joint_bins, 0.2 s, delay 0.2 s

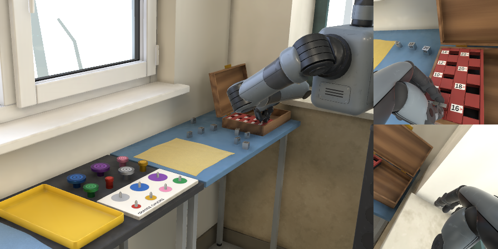R joints -38 55 57 136 79 -82 7, 350 -495 264, 0 0 -100, 100 0 0, 96, tips 17 -13 122, 29 106 123, 6 107 125, -18 107 121. L joints 56 10 -81 98 24 -101 148, 464 -150 57, 13 -35 -93, -69 -70 17, 0, tips 15 -38 123, 24 -54 125, 6 -45 63, -14 -43 56. Torso joints 608. Base. Camera -543 1459 618, 63 -71 -30, -74 -67 3

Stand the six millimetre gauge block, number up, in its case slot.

128 128 128 128 128 128 128 255 128 128 128 128 128 128 128 128 128 128 128 128 128 128 128 128 128 128 128 8 128 131 128 128 124 128 128 128 131 128 129 131 128 128 128 128
